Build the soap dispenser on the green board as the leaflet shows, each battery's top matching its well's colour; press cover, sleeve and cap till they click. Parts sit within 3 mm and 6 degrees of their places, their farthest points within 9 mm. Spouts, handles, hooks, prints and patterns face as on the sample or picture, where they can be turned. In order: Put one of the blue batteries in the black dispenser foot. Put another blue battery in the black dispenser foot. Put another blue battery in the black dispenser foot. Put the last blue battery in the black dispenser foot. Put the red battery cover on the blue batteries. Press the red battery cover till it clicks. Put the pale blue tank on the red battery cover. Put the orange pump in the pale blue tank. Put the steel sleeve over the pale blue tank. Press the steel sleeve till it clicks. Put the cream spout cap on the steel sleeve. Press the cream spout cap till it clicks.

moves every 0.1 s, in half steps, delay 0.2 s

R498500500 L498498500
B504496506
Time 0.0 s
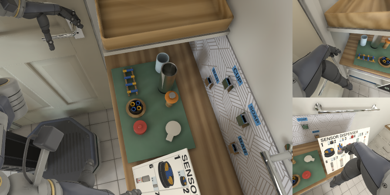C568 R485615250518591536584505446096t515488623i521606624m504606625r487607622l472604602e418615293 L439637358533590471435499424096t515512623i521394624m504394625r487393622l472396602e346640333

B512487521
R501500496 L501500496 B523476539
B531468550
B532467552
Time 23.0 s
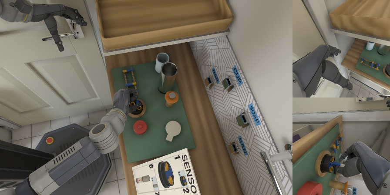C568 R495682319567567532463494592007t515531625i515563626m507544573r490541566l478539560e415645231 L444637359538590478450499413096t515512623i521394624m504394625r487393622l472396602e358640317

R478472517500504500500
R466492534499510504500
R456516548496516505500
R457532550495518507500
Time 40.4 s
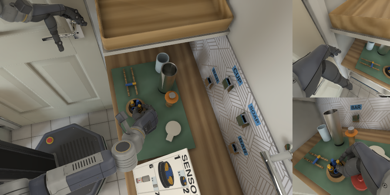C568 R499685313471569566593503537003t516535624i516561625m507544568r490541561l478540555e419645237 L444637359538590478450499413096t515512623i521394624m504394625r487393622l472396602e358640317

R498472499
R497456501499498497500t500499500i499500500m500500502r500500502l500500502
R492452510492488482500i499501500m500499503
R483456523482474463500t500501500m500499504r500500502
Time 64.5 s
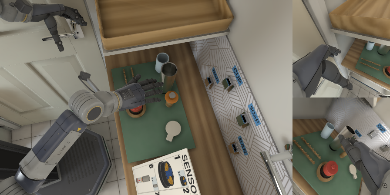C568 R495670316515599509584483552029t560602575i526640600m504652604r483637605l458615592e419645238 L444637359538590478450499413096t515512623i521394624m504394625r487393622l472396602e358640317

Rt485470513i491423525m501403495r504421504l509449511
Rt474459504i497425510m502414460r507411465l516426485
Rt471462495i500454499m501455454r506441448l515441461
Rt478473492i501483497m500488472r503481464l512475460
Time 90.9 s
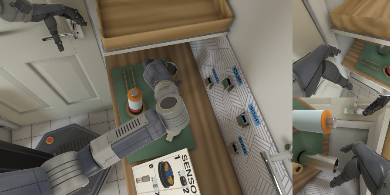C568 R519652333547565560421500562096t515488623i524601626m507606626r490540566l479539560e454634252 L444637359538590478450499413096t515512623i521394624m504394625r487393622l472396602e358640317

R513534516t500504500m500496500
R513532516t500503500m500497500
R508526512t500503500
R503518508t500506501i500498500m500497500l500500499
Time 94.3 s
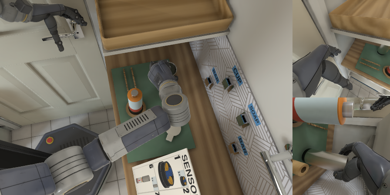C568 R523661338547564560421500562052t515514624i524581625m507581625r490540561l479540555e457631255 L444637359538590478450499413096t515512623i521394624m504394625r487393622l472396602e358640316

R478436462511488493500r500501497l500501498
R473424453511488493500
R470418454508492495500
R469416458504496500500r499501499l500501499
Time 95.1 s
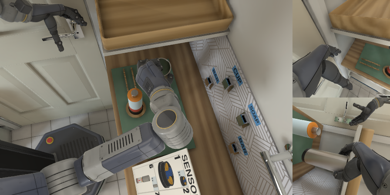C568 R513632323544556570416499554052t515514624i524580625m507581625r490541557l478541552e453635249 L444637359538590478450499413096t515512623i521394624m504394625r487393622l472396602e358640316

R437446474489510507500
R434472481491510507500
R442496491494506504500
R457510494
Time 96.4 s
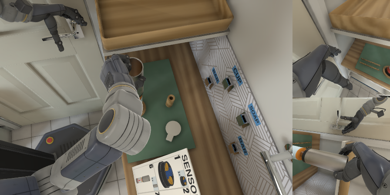C568 R494621316547565559421501562052t515514624i524580625m507581625r490543556l478542551e446639246 L444637359538590478450499413096t515512623i521394624m504394625r487393622l472396602e358640317

R499546497
R499556497497500501500
R498568499
R498576499
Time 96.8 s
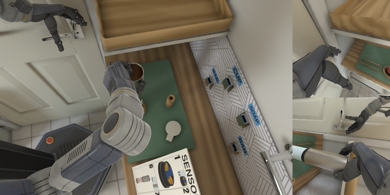C568 R494627316547566559421501562052t515514624i524580625m507581625r490543556l478542551e442641244 L444637359538590478450499413096t515512623i521394624m504394625r487393622l472396602e358640317

R497574497
R499568497
R498556499
R498546499
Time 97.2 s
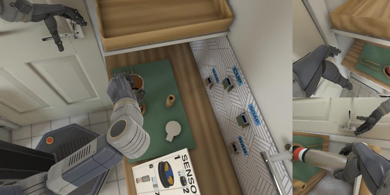C568 R494645316546567558421501562052t515514624i524580625m507581625r490543556l478542551e434643240 L444637359538590478450499413096t515512623i521394624m504394625r487393622l472396602e358640317

R498536499
R497528497
R499518497
R498510499
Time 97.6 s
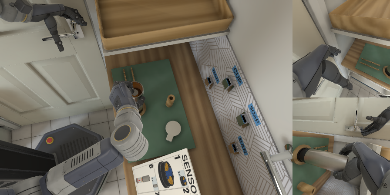C568 R494656316546567558421501562052t515514624i524580625m507581625r490543556l478542551e430644238 L444637359538590478450499413096t515512623i521394624m504394625r487393622l472396602e358640317

hold
hold
R498502499500500500500
hold
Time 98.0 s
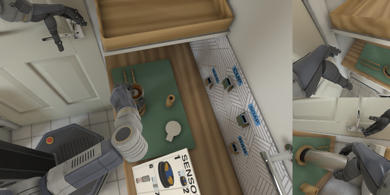C568 R494659316547566559421501562052t515514624i524580625m507581625r490543556l478542551e429644238 L444637359538590478450499413096t515512623i521394624m504394625r487393622l472396602e358640317

Rt501514498i500493499m499494499
Rt500505500i500498500m500498500
Rt500499500i500501500m500501500
Rt500498500i500502500m501502500
Rt501497500i500503500m500503500
Rt501496500i500504500m500504500
Rt501490500i500510500m500510500r500498504l500498503
Rm500508500l501497505
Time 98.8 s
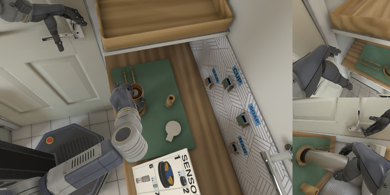C568 R494659316547566558421501562057t514511624i524583625m507583625r490543556l478542551e429644238 L444637359538590478450499413096t515512623i521394624m504394625r487393622l472396602e358640317

Rr500498507l500499503
Rr500500504l501498503
Rr500500504l501498503
R497492497r500500502
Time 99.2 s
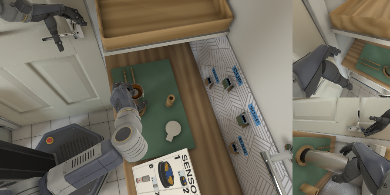C568 R494659316547566559421501562075t515502624i524592625m506592625r490541560l478540555e429644238 L444637359538590478450499413096t515512623i521394624m504394625r487393622l472396602e358640317

R494486493502502501500r500500502l500500502
R487474489502508505500r500500502
R482464485505518510500l500501501
R477466487511534521500l500501501
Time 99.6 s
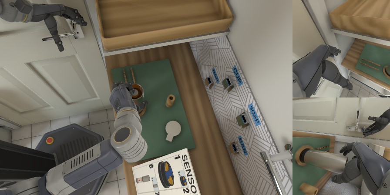C568 R493658315547566559422500562076t515501624i524592625m506592625r490541564l479538558e429644238 L444637359538590478450499413096t515512623i521394624m504394625r487393622l472396602e358640317

R476476491516550532500
R478480496516558536500
R483482500517558539500
R486486503517558539500
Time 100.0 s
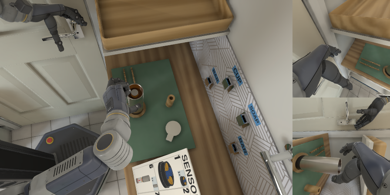C568 R489652312550570551441484579076t515501624i524592625m506592625r490541566l478539559e420645234 L444637359538590478450499413096t515512623i521394624m504394625r487393622l472396602e358640317

R489490507518558537500
R492490510518558537500
R498492512518558537500
R504494519518558537500
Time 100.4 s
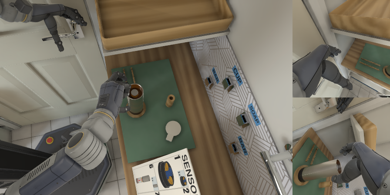C568 R487649313548579538488462592076t515501624i524592625m506592625r490541566l478539559e410644227 L444637359538590478450499413096t515512623i521394624m504394625r487393622l472396602e358640317

R509496523518556537500
R514500525517554534500
R517504523516550532500
R514502518513536522500
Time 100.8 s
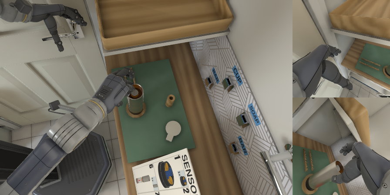C568 R487648316539587530538455580076t515501624i524592625m506592625r490541566l478539559e410644226 L444637359538590478450499413096t515512623i521394624m504394625r487393622l472396602e358640317

R509500510508522514500
R501500503503512508500
R499500497
R499500497
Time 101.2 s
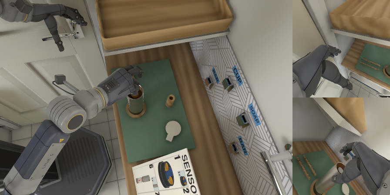C568 R490649321532591528566458562076t515501624i524592625m506592625r490541566l478539559e417645230 L444637359538590478450499413096t515512623i521394624m504394625r487393622l472396602e358640317

hold
hold
hold
Rt503502501i500502500
Rt527516501i501515496m500508501r500499504l501500501
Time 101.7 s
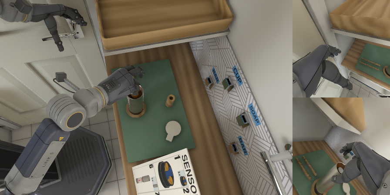C568 R490649321531591528568458560076t515501624i524592625m506592625r490541566l478539559e417645230 L444637359538590478450499413096t515512623i521394624m504394625r487393622l472396602e358640317

Rt551543490i502530489m499525499r499506531l501498511
Rt552567471i502537482m499549486r494545553l493518539
Rt523577455i502534478m498544483r494591535l485558540
Rt494562460i501519484m499532480r495592502l480578515
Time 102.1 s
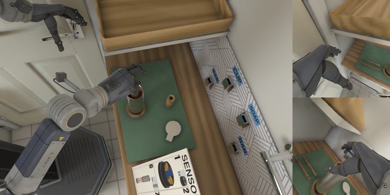C568 R490649321531591528568458560070t556527622i525615618m506610626r488541587l480537567e417645230 L444637359538590478450499413096t515512623i521394624m504394625r487393622l472396602e358640317

Rt483536475i500509491m499513489r495559478l484562489
Rt490514490i500504495m500507493r498521484l495527486
Rt492505499r499508492l501508493
R498506499t494503500l502505495
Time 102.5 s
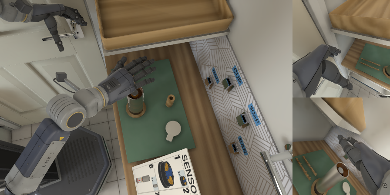C568 R490649321531591528568458560031t562600575i527641599m505651605r483640602l459616592e417645230 L444637359538590478450499413096t515512623i521394624m504394625r487393622l472396602e358640317

R498520499t495502500
R497536497l500503497
R499554497
R499564497
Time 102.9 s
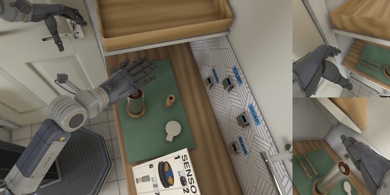C568 R490652321531591528568458560029t556604575i527643597m505653602r483645598l460622586e417645230 L444637359538590478450499413096t515512623i521394624m504394625r487393622l472396602e358640317

R499564497
R499556497
R499540497
R498528499
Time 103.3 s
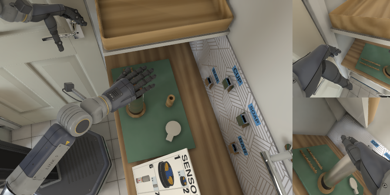C568 R490666320531591528568458560029t556604574i527643597m505653602r483645598l460623585e413645227 L444637359538590478450499413096t515512623i521394624m504394625r487393622l472396602e358640317

R498524499
R496522499
R495530496
R495536496
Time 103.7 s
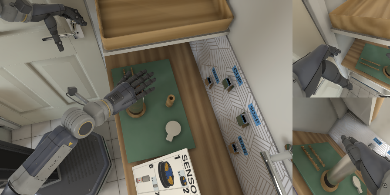C568 R491671321532590528567457560030t556604574i527643597m505653602r483646597l460623585e412645226 L444637359538590478450499413096t515512623i521394624m504394625r487393622l472396602e358640317

R497542497m499500500r500498502
R495548496l500498502
R495556496m499499501
R497560497l500498503
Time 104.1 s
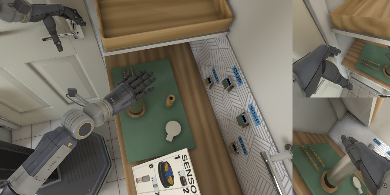C568 R491672321534589530566455560030t556604574i527643597m505654601r483646596l460624584e412644226 L443637359538590478450499413096t515512623i521394624m504394625r487393622l472396602e358640317

R496564494r500498502
R496566494m501499501
Rm501499501r500498502
Rr500498503l502496505
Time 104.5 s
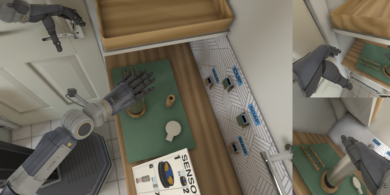C568 R491672321535589530565454560030t556604574i527643597m504654602r482644598l459625582e412644226 L443637359538590478450500413096t515512623i521394624m504394625r487393622l472396602e358640316

R496566494496500509500
Rr500499502l502495506
Rr500499501
R496562494
R496556494
R496540494
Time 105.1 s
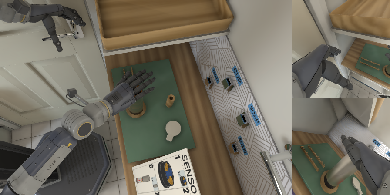C568 R491672321536589530565454560029t556604574i527643597m504653602r482645597l460623585e412645226 L443637359538590478450500413096t515512623i521394624m504394625r487393622l472396602e358640317

R495518496
R497494497
R497472497
R509456488508510507500r500500501
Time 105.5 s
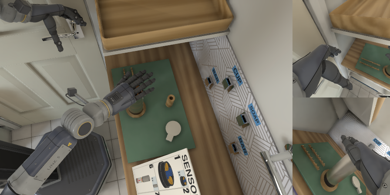C568 R490671320533590528566457561029t556604574i527643597m504653602r482644598l460622586e412645226 L444637359538590478450499413096t515512623i521394624m504394625r487393622l472396602e358640317

R528450470520526514500r500501499l500501498
R546462451529540520500l499503497
R558480443535548522500
R564500443536552522500r500499500
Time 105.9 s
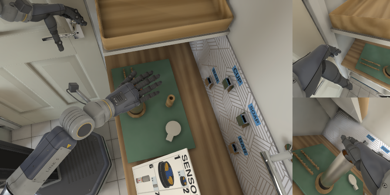C568 R495663316530590532577458547029t556604574i527643597m505653602r482644599l461620588e412645227 L444637359538590478450499413096t515512623i521394624m504394625r487393622l472396602e358640317

R567520446536552522500r500499500l500501499
R568536451535552520500r500504495l500501498
R565550454535550520500
R560560454535550520500
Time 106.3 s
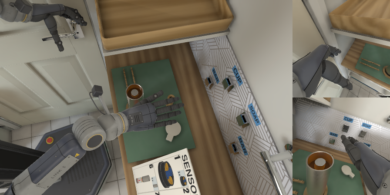C568 R507663306529585543593464508029t556604574i527643597m505653602r483640604l460623585e412645228 L444637359538590478450499413096t515512623i521394624m504394625r487393622l472396602e358640317

R552562458534550517500l500501499
R541558460532546517500
R531544463530542516500r500499500
R520530469523534513500r500503496l500501498
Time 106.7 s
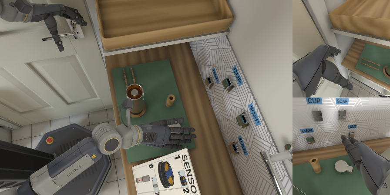C568 R523677296537576553590484460029t556604574i527643597m505653602r483642601l460623586e416645231 L444637359538590478450499413096t515512623i521394624m504394625r487393622l472396602e358640317

R509514482514520508500
R501506492507510503500
Rl500501499
hold
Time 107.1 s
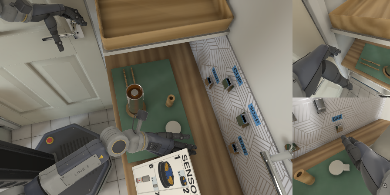C568 R527683290542571557581499441029t556604574i527643597m505653602r483642602l461622586e419645232 L444637359538590478450499413096t515512623i521394624m504394625r487393622l472396602e358640317

R498498499500500500500l499502498
Rl499502498
Rt502499501i499499502
Rt517484510i496492509m499481515r499499501
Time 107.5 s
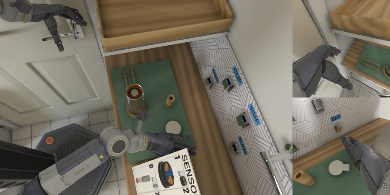C568 R527683290543571556580500440029t556604574i527643597m505653602r483642601l460623585e419645232 L444637359538590478450499413096t515512623i521394624m504394625r487393622l472396602e358640317

Rt522456528i492478519m499434523r501458520l502482514
Rt503427543i491468522m501401493r505414506l511439517
Rt461411541i493471517m502416456r507407463l517420489
Rt445427523i497483509m497460453r505445444l514439461
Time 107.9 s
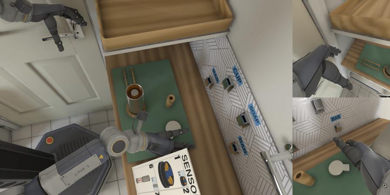C568 R527683290543571556580500440026t576577592i521629611m505607625r483617618l461613594e419645232 L444637359538590478450499413096t515512623i521394624m504394625r487393622l472396602e358640317

Rt452454505m500492476r502485460l512476464
Ri499497501m502498493l505498483
Rt490492498i499500500m501499497l502500494
R500502500t496509500i499494501l501500496
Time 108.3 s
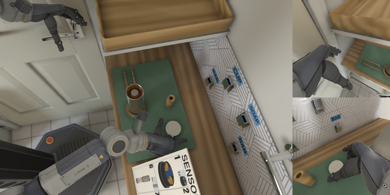C568 R527683290543571556580500440067t521492625i516605624m505544577r490540567l478538565e419645232 L444637359538590478450499413096t515512623i521394624m504394625r487393622l472396602e358640317

R503508503i499488501
R505518508t499512501i499491501l500500499
R508528514t500505500i500495500
R510532514t500503500i500498500
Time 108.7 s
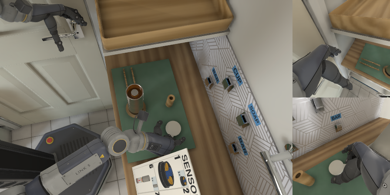C568 R527684290543571556580500440059t515497624i515597626m506543575r490540566l479539560e420645232 L444637359538590478450499413096t515512623i521394624m504394625r487393622l472396602e358640317

R508528512t501511501i501489501m500500498r500500498l500501498
R505520508t500503500i500498500m500500499r500501500l500500499
R502512505t500498500i500502500r500500501
R501506503i500505499m500500501r500500501l501500501
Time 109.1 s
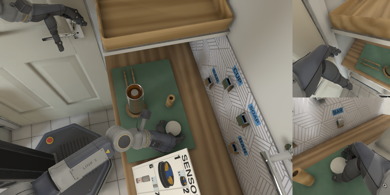C568 R530691294543571556580500440044t515506625i515587626m506543574r490540565l478539559e424645234 L444637359538590478450499413096t515512623i521394624m504394625r487393622l472396602e358640317

hold
hold
hold
hold
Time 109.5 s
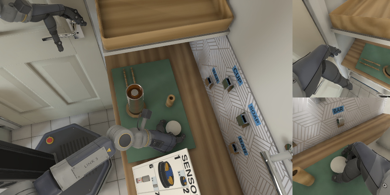C568 R530692294543571556580499440050t515503625i515591625m506543574r490540566l479539559e425645235 L444637359538590478450499413096t515512623i521394624m504394625r487393622l472396602e358640317

Rr500500501
hold
R500502500497496503500
R502502501491488507500
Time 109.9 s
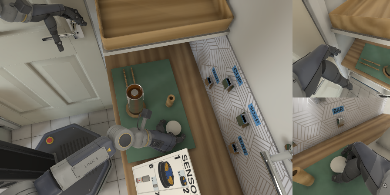C568 R530692294543571556580499440050t515502625i515591625m506543574r490540566l479539560e425645235 L444637359538590478450499413096t515512623i521394624m504394625r487393622l472396602e358640317

R504500501485482511500
R504498501483482511500
R502496501488486508500
hold
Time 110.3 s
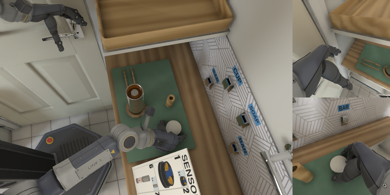C568 R531692294533578553585499448050t516502625i515591625m506543574r490540567l479539560e427645235 L444637359538590478450499413096t515512623i521394624m504394625r487393622l472396602e358640317

Rr500500499
R498498499500500500500
hold
hold
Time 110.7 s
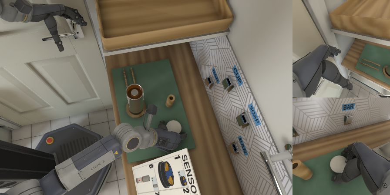C568 R531692294529581552587500451050t515502625i515591625m506543574r490540566l479539560e428645236 L444637359538590478450499413096t515512623i521394624m504394625r487393622l472396602e358640317

hold
Rt500503500i500495500
Ri500494500
Rt500503500i500494500
Rt500503500i500494500
Rt500503500i500494500
